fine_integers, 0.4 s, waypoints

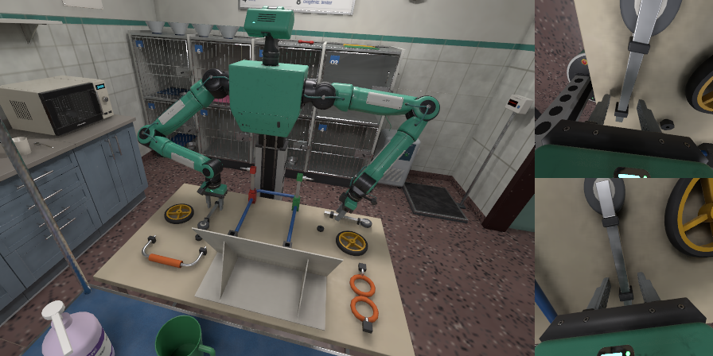R 352 -165 22, -1 0 -100, 0 -100 0, 50. L 245 410 24, -4 -34 -94, 99 -10 0, 50. Base. Camera 1204 249 761, -84 -17 -52, -23 97 5
35156,-16517,2152,31395,50,-104,5012,24503,41012,2411,21417,19343,-3764,5010,0,0,0

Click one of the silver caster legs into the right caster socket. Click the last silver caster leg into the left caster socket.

35174,-16520,1499,31404,53,-89,5011,24471,40974,1755,21425,19343,-3749,5010,-7,7,2
